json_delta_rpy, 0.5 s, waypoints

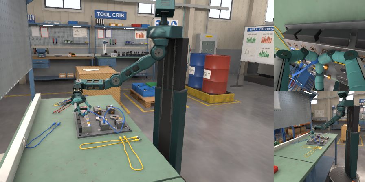R 507 -270 920, 5 54 -84, -93 -28 -23, 7, tips 0 -14 137, 6 3 131, -12 7 137. Base. Camera 1268 820 1414, -74 -63 -24, -65 76 2

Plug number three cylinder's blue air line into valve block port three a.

{"arm": {"position": {"x": -1.5, "y": -4.4, "z": 0.8}, "rotation": {"roll": -2.3, "pitch": 0.4, "yaw": 0.0}, "grip": 0.00, "thumb": {"thumb_x": 0.0, "thumb_y": 10.0, "thumb_z": -8.0}, "index": {"index_x": 2.1, "index_y": -0.7, "index_z": 3.6}, "middle": {"middle_x": 12.0, "middle_y": -11.0, "middle_z": -13.0}}}
